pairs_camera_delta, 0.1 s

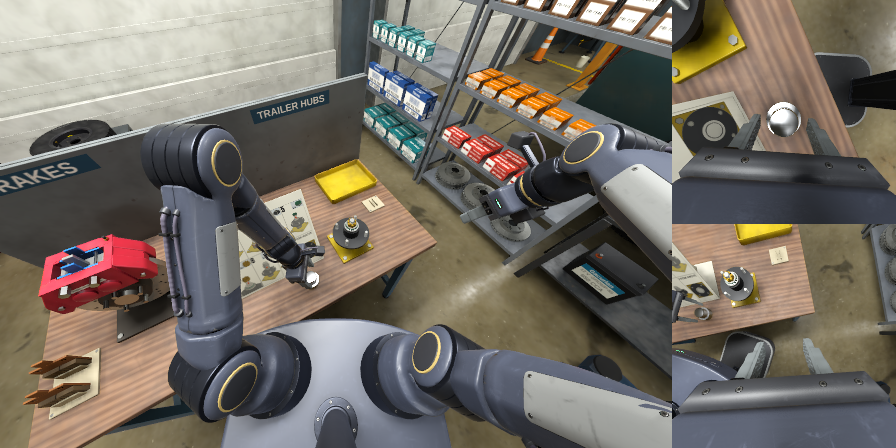R 316 -24 498, -14 27 95, 93 -31 22, 54. L -90 173 757, 26 56 79, -4 82 -57, 66. Base. Head 0 55. Camera 779, 0 -57 -82

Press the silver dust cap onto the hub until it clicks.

R: position x=+0 y=+0 z=+0 | L: position x=+0 y=+8 z=+12 rotation rx=+0.0 ry=+0.0 rz=-0.1 | base forward=+0 left=+0 turn_left=+0.0
